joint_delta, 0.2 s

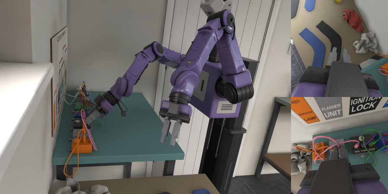R joints 113 -17 43 59 -73 -56 101, 678 80 910, 69 -5 -72, -7 -100 0, 10. L joints 162 -15 -27 124 16 -21 28, 466 446 993, 34 42 -84, 77 -64 -1, 20. Torso joints 686. Base. Camera 777 1058 1349, -32 -90 -31, -95 30 11

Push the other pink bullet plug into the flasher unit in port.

R476498504488469497515490 L500501499500500500500500 B500500500
